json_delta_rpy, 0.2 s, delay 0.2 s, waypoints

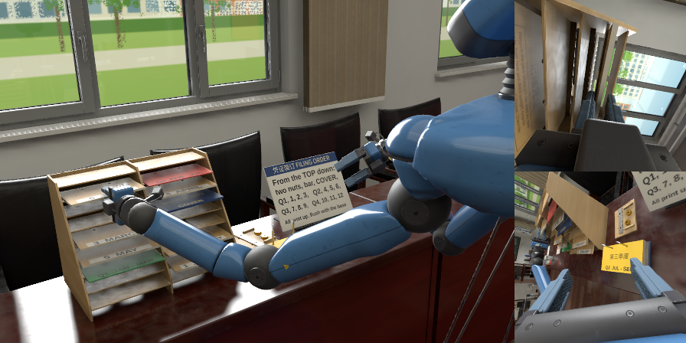R 589 -87 1031, 49 70 -51, 25 -68 -69, 94. L 826 565 1052, 100 5 -1, 1 0 100, 20. Base. Camera -483 953 1509, 79 -53 -30, -57 -82 -3

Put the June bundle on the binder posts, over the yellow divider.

{"right": {"position": {"x": 0.7, "y": -0.4, "z": 0.5}, "rotation": {"roll": 0.1, "pitch": 0.2, "yaw": -0.4}}, "left": {"position": {"x": 0.4, "y": 0.7, "z": -0.4}, "rotation": {"roll": 0.1, "pitch": 0.1, "yaw": -0.2}, "grip": 0.02}, "base": {"forward": 0.0, "left": -0.1, "turn_left": 0.0}}
